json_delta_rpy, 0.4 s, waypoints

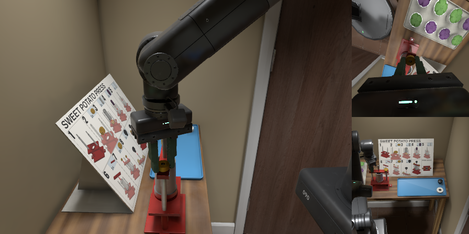R 519 -54 197, 0 0 -100, 93 38 0, 25. Base. Camera 511 359 498, -4 -90 -43, -100 5 0

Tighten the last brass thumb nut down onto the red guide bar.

{"arm": {"position": {"x": -1.0, "y": 0.6, "z": -0.7}, "rotation": {"roll": 0.0, "pitch": 0.0, "yaw": -55.6}, "grip": 0.18}, "base": {"forward": -0.1, "left": 0.1, "turn_left": 0.0}}
